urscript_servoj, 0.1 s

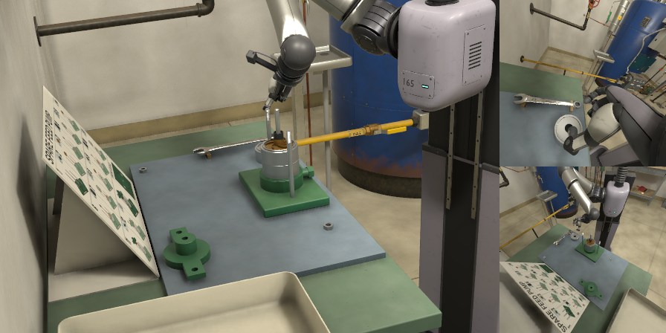R joints 145 40 32 132 108 100 35, 336 -254 153, 30 -36 -88, -77 -64 0, 34, tips 13 8 92, 13 74 98, 5 37 63, -8 33 56. Torso joints 779. Base. Camera 1228 890 658, -53 -74 -41, -79 61 -8
servoj([2.5353, 0.6947, 0.5549, 2.3068, 1.8847, 1.7397, 0.6073])
rq_move(146)
set_thumb([0.013, 0.008, 0.092])
set_index([0.013, 0.074, 0.098])
set_middle([0.005, 0.037, 0.063])
set_ring([-0.008, 0.033, 0.056])
set_torso([0.779])
set_base([0.000, 0.000, 0.0000])

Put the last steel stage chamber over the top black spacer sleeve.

rq_move(162)
set_thumb([0.013, 0.012, 0.091])
set_index([0.013, 0.070, 0.092])
set_ring([-0.008, 0.034, 0.056])
